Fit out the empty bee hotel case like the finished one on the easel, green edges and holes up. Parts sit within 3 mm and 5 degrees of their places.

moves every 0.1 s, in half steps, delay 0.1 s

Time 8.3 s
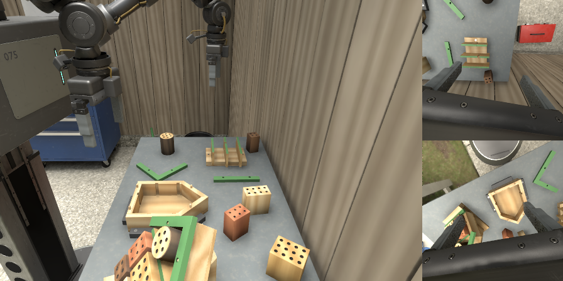C530 R443566376500600500516500599110e434483316 L504565479500600500516500599110e457485518

hold
R494500496
R485500487e485490487
R472500474e470478475
R459500462e461478465
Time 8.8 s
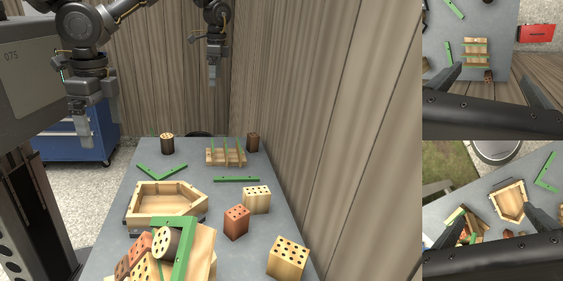C530 R441566375500600500516500599110e433483315 L504565479500600500516500599110e457485518

R457498462
R464500469
R480500480500500500500
R491500491
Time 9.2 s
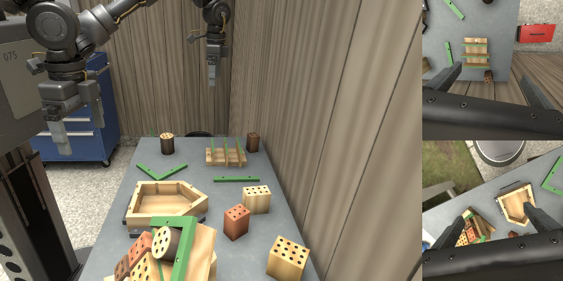C530 R433566368500600500516500599110e426480308 L504565479500600500516500599110e457485518

hold
hold
hold
R500500500 B502500501
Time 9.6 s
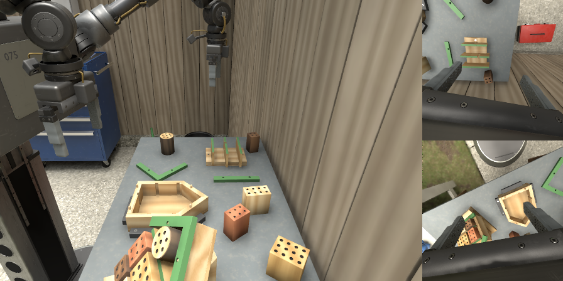C530 R433566368500600500516500599110e425480307 L504565479500600500516500599110e457485518

B511500505
B525500511
B536500515
B536500515
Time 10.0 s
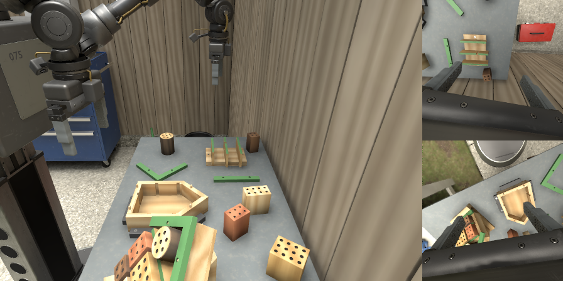C530 R442565368501600500514500599110e437480308 L510564481501600500514500599110e464485519

B523500511
hold
hold
hold
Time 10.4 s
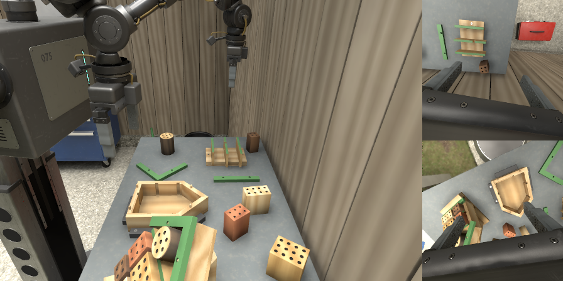C530 R454566369499600500512500599110e446480308 L520567483499600500512500599110e467485520

hold
hold
hold
hold
